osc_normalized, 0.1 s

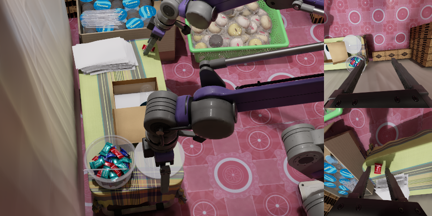R 528 -636 242, 32 -15 -93, 43 90 0, 42. L 590 10 539, 0 0 -100, 0 100 0, 80. Camera 692 571 1619, -10 -56 -82, -99 16 1

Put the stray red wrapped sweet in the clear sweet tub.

[0.000, 0.000, 0.000, 0.000, 0.000, 0.000, 0.15, 0.000, 0.000, 0.000, 0.000, 0.000, 0.000, -1.00]
